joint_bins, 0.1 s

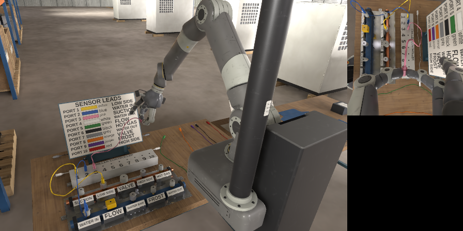R joints 8 40 9 100 17 45 -30, 653 97 300, 11 39 -91, 99 -11 7, 6, tips 0 -17 159, 30 95 176, 0 12 161, -30 94 176. Torso joints 984. Base. Camera -364 541 898, 76 -47 -45, -51 -86 3

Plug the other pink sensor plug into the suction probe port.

127 127 133 127 130 132 126 0 128 127 128 128 127 128 128 130 129 128 127 128 128 128 128 128
